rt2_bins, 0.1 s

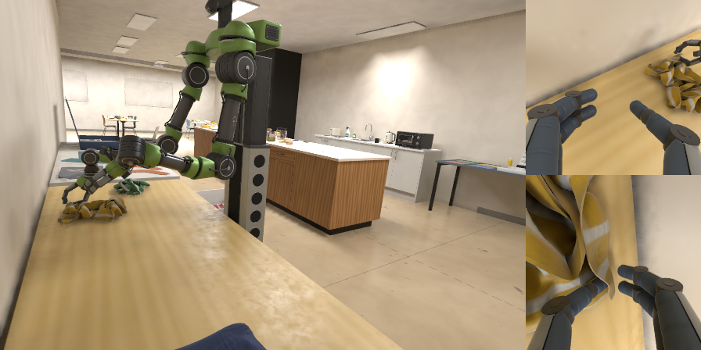R 649 -291 840, 66 -7 -75, 74 -8 67, 10, tips 0 -14 145, 12 14 147, -12 13 146. L 560 146 1021, 60 -45 -66, -60 -80 0, 41, tips 0 30 146, 12 -29 147, -12 -29 146. Base. Camera 616 1260 1309, -54 -81 -21, -84 54 7

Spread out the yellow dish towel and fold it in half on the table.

0 127 128 127 128 128 128 251 128 123 131 128 131 131 128 131 130 128 128 128 128 128 128 172 128 128 128 128 128 128 128 128 128 128 128 128
